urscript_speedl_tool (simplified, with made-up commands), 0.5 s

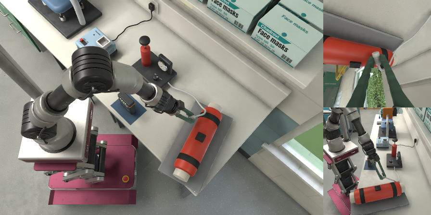R 147 1078 414, 57 82 2, -6 2 100, 15. Camera 1224, 1 92 40, 100 -1 0

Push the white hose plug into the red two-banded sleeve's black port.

speedl(in_tool([-0.033, -0.054, -0.017, -0.02, -0.72, 0.06]), a=5)
rq_move(254)
